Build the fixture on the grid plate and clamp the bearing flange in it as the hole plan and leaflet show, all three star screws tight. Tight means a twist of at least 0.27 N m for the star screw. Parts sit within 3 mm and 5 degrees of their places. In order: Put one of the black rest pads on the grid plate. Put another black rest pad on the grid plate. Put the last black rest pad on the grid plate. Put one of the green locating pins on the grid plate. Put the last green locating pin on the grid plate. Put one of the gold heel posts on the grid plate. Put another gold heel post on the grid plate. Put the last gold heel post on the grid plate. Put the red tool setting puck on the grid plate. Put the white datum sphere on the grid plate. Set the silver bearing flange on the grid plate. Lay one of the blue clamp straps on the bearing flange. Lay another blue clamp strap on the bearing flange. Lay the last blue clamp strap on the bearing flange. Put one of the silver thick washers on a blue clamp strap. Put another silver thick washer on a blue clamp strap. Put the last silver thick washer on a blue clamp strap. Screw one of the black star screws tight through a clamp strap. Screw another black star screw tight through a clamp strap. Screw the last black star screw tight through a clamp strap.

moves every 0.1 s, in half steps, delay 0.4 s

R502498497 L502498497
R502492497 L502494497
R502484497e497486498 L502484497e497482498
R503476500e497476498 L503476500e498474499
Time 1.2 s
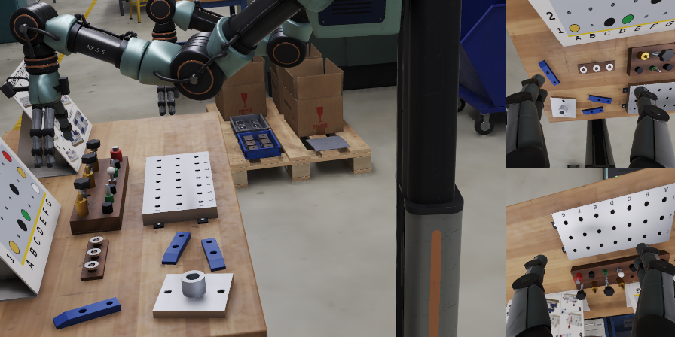C522 R440630691500600500495500400126t500425646i512574647m488574647e516597692 L398616579500600500505500600126t500575645i512426647m488426647e474578563

R503480500e497480498 L503480500e498478499
L504492498
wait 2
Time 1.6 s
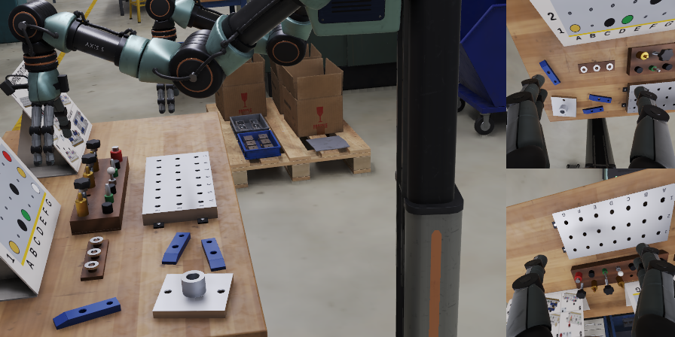C522 R440627691500600500495500400126t500425646i512574647m488574647e516595692 L398614578500600500505500600126t500575645i512426647m488426647e474575563

hold
hold
L504498495
L506504489
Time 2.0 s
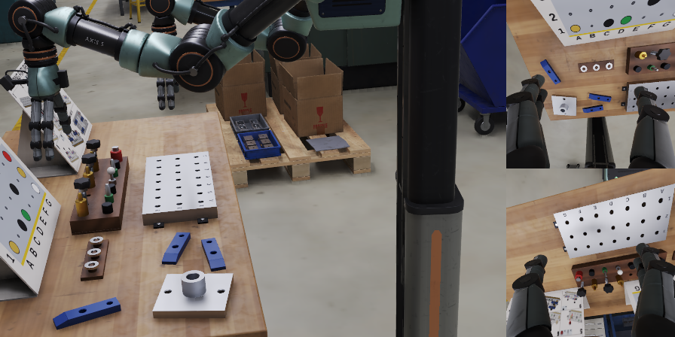C522 R440626691500600500495500400126t500425646i512574647m488574647e516594692 L398613579500600500505500600126t500575645i512426647m488426647e474575563

L507514475503500500500
R502498497 L510526459504498501500
L514538437504498501500
L520546421504500501500
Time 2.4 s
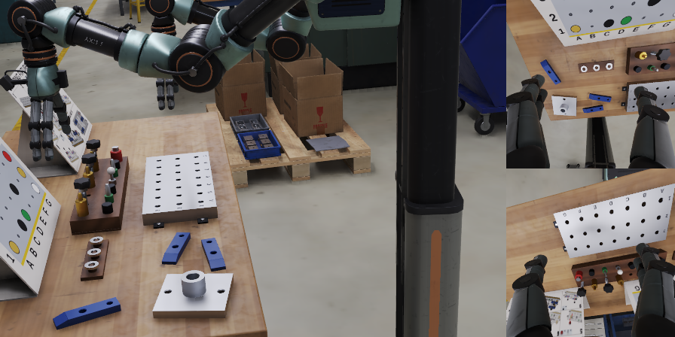C522 R440626691500600500495500400126t500425646i512574647m488574647e516594692 L398613578500600500505500600126t500575645i512426647m488426647e474575563

L528552407504500501500
L537556399504502501500
L546554391503504502500
L557552381502506504500
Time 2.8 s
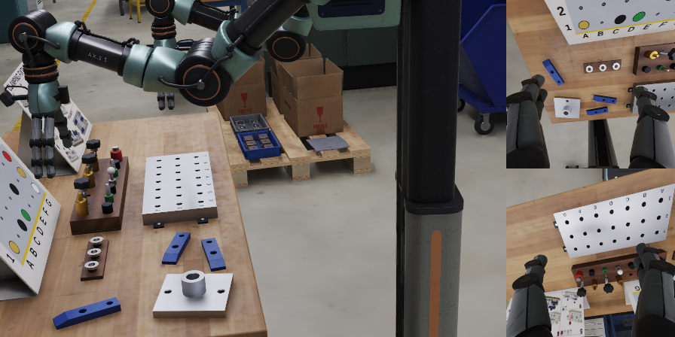C522 R440626691500600500495500400126t500425646i512574647m488574647e516594692 L401621566500600503504497600126t500575645i512426647m488426647e478582555

L565544380501510506500
L574536385498514506500
L579526394496518505500
L582516407495522503500
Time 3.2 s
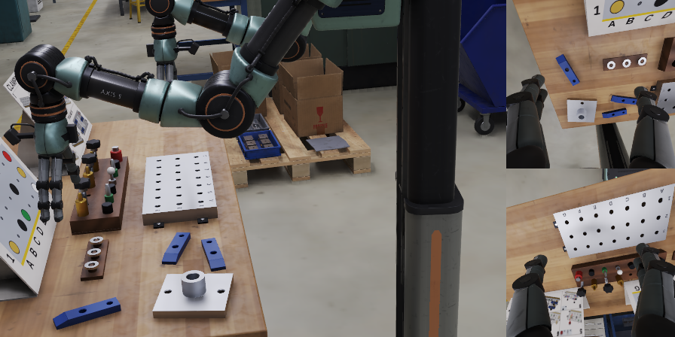C522 R440626691500600500495500400126t500425646i512574647m488574647e516594692 L411634541498600505508495600126t500575645i512426647m488426647e488593538

L583506418493526502500
L581498437494528501500
L578494450496530499500
L576490463495530496500
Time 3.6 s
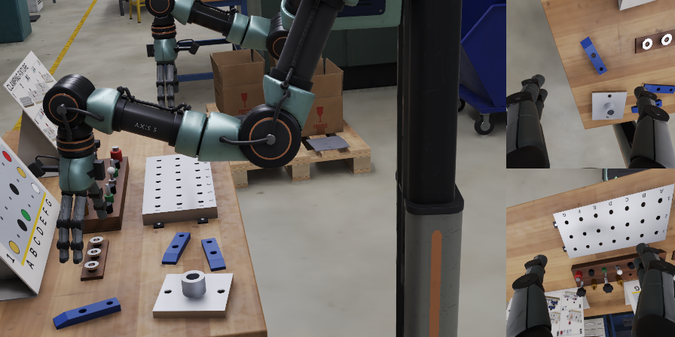C522 R440626691500600500495500400126t500425646i512574647m488574647e516594692 L425639522495600503520498598126t500575645i512426647m488426647e506598516

L571488475497530495500
L562488486499528494500
L553490491499524494500
L542490495499518494500
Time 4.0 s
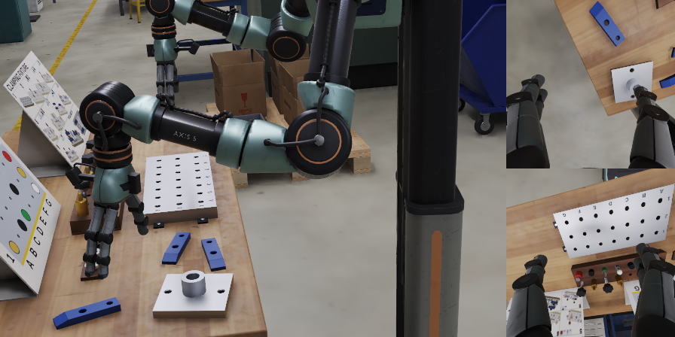C522 R440626691500600500495500400126t500425646i512574647m488574647e515594691 L442638511495600500540502592126t500575645i512426647m488426647e522594498

L532492498501512496500
L520496501500508497500
L507498501
hold
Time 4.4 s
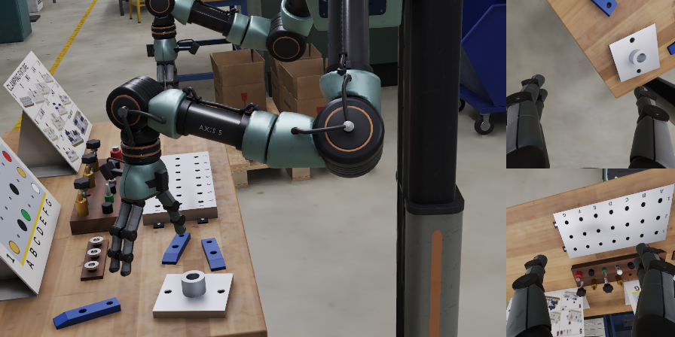C522 R440626691500600500495500400126t500425646i512574647m488574647e515594691 L453636508499600500556501583126t500575645i512426647m488426647e530588489

hold
L503498500
R503500502500502500500t500504500i500496500m500496500
R505510517500510500500t500512500i500488500m500488500
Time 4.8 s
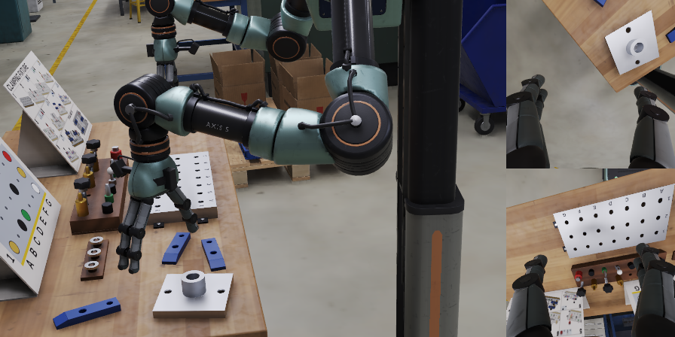C522 R440626691500600500495500400126t500425646i512574647m488574647e515594691 L455636508500600500559500581126t500575645i512426647m488426647e531587487

R505522532500522500500 L503498500
R506536553500536500500t500510499i500489499m500489499
R507546567500546500500t500507499i500490499m500490499
R508550573502548501500t500506500i500489500m500489500
R508546570502546501500t500506500i500488500m500488500
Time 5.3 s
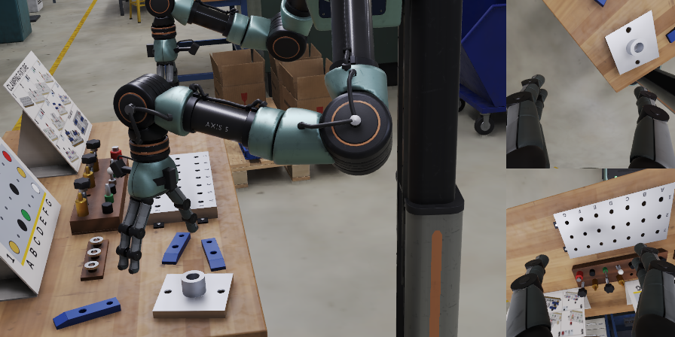C522 R440628693500600500490500400116t500433646i512566647m488566647e517593694 L455636508500600500559500581126t500575645i512426647m488426647e531587487

R507536552500536503500t500506500i500487500m500487500
R505524535499526502500t500507500i500488500m500488500
R503512518500514500500t500508500i500488500m500488500
Rt500509500i500488500m500488500
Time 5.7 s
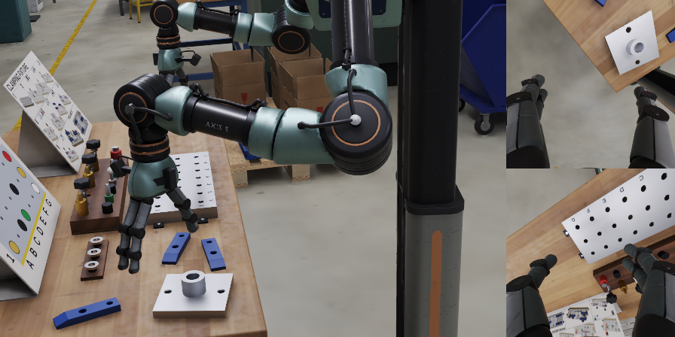C522 R441639709500600500456500410092t500443646i512551647m488551647e520590701 L455635508500600500559500581126t500575645i512426647m488426647e531587487

Rt500509500i500488500m500488500
Rt500509500i500488500m500488500
Rt500509500i500489500m500489500
Rt500512500i500495500m500495500
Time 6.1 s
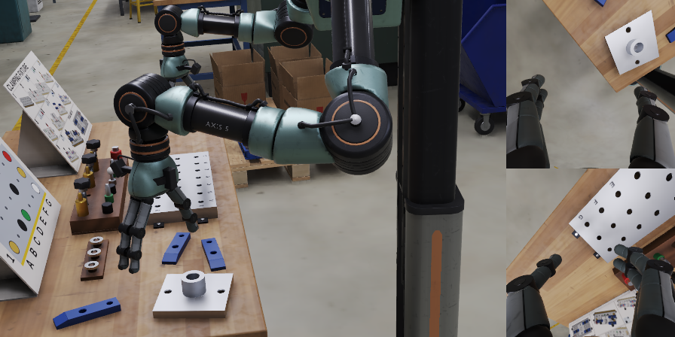C522 R442643713500600500445500417072t500450646i512539647m488539647e521588703 L455635508500600500559500581126t500575645i512426647m488426647e531587487

R504496501t500512500i500496500m500496500
R506496499t500512500
Rt500502500i500497500m500497500
Rt500509498i500491498m500491498
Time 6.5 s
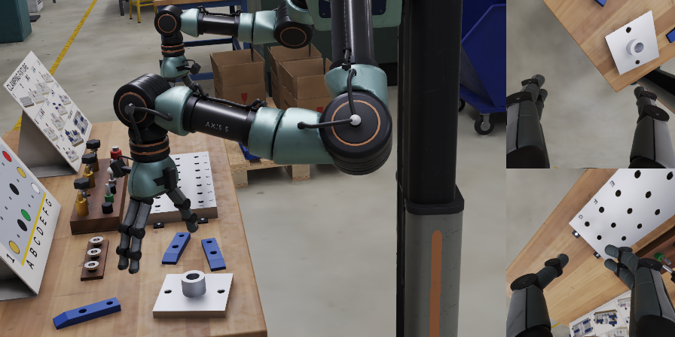C522 R442642713500600500445500416045t500463646i512525647m488525647e521588703 L455635508500600500559500581126t500575645i512426647m488426647e531587487

Rt500502500i500499500m500499500
Rt500511497i500494498m500494498
Rt500501500i500502500m500502500 B500499504
Rt500500501i500503501m500503501 B498496515
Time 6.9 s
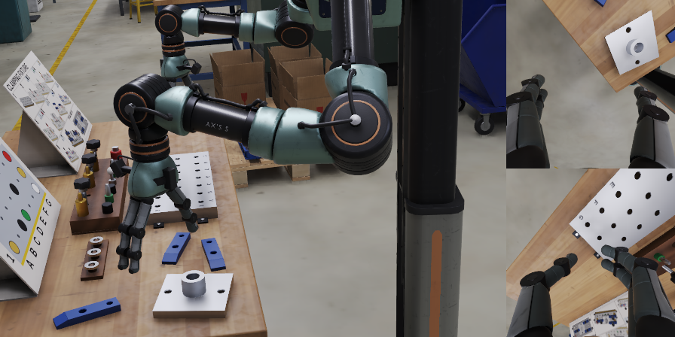C522 R442642713500600500445500416032t500472645i512521646m488521646e521588703 L455635508500600500559500581126t500575645i512426647m488426647e531587487

B497491531
Ri500503501m500503501 B495486546
B494483558
B493480568
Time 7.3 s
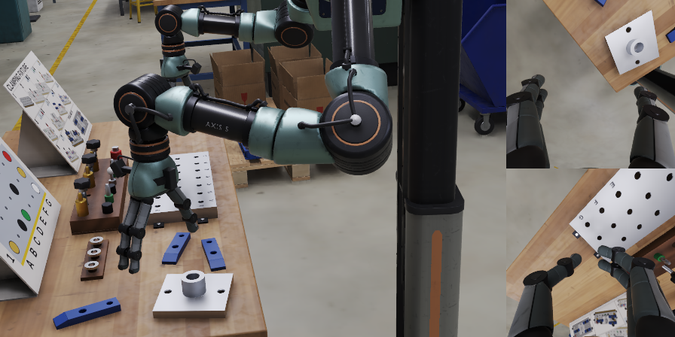C522 R441642712500600500446500416023t500479644i512518645m488518645e520588703 L456636508500600500558500581126t500575645i512426647m488426647e533587487

B494479572
B494479573
B494481568
B494483561
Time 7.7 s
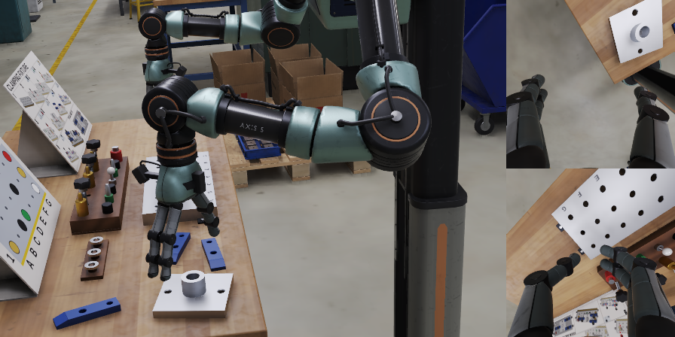C522 R428642701500600500458500409029t500476646i512522647m488522647e506588703 L472636501500600500546500589126t500575645i512426647m488426647e553587492

B495485550
B497490533
B499495517
hold
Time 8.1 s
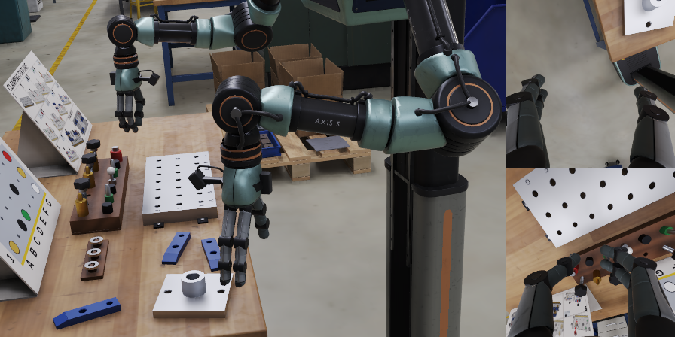C522 R411642680500600500480500402029t500476646i512522647m488522647e488588700 L498636495500600500525500597126t500575645i512426647m488426647e577587503

hold
hold
hold
hold
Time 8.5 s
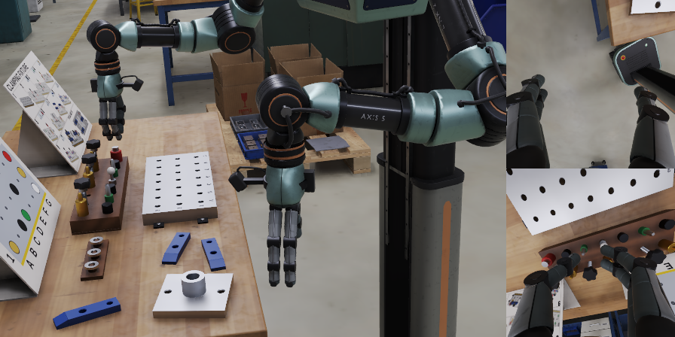C522 R407642674500600500486500401029t500476646i512522647m488522647e482588698 L506635495500600499518501598126t500575645i512426647m488426647e584587507

hold
hold
hold
hold
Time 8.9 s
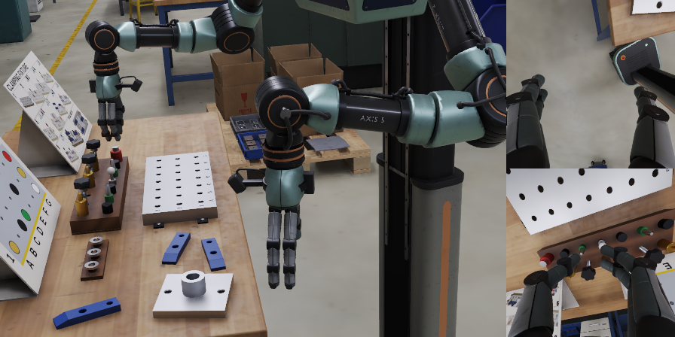C522 R407642673500600500486500401029t500476646i512522647m488522647e482588698 L505636494500600500519500598126t500575645i512426647m488426647e584587507

hold
R494502523500516500500
R486510550500536500500
R474524574500552500500
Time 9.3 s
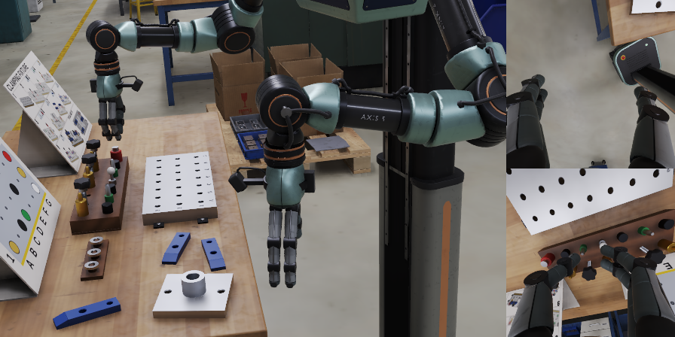C522 R407642674500600500486500401029t500476646i512522647m488522647e482588698 L505635494500600500519500598126t500575645i512426647m488426647e583587507

R471536584500558500500
R474546574500554500500
R482550555500540503500
R492544529500522503500
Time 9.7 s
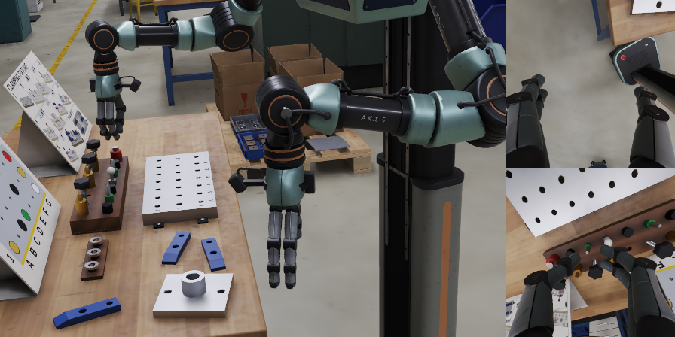C522 R404644680501600500470500405029t500476646i512522647m488522647e480585701 L506636494500600500519500598126t500575645i512426647m488426647e583587507

R498532512502510501500
R502518504
hold
R503500500
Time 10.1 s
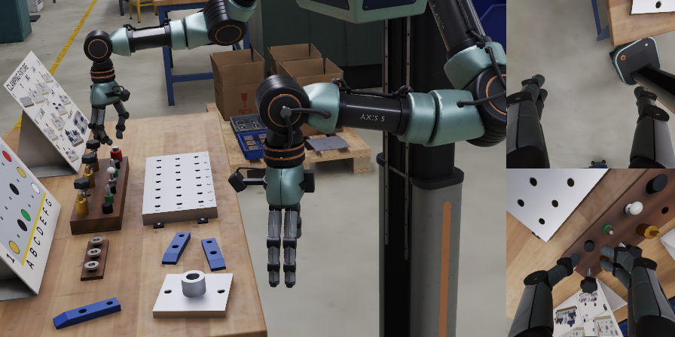C522 R399655695500600499439500421029t500476646i512522647m488522647e477584701 L505635494500600500519500598126t500575645i512426647m488426647e583587507

hold
hold
hold
R503516500
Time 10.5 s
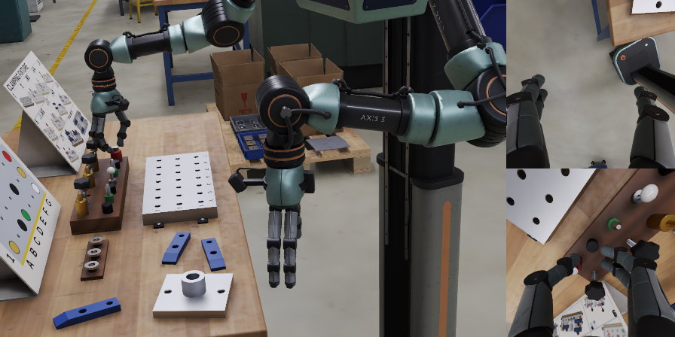C522 R399658695500600500438500422029t500476646i512522647m488522647e477584700 L505635494500600500519500598126t500575645i512426647m488426647e583587507

R503534500
R501542498
R501538498
R503532500
R503520500
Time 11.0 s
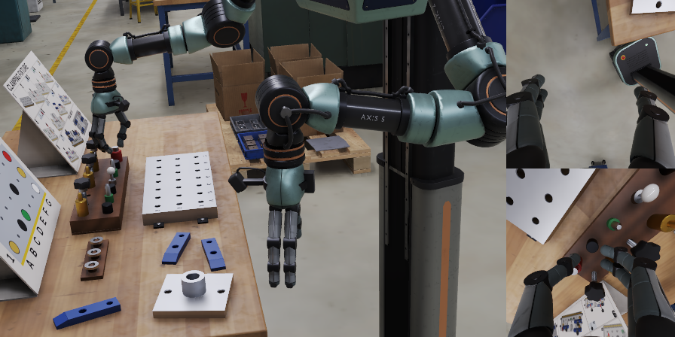C522 R399661695500600500438500422029t500476646i512522647m488522647e476585698 L505635494500600500519500598126t500575645i512426647m488426647e583587507

R503510500
hold
hold
hold
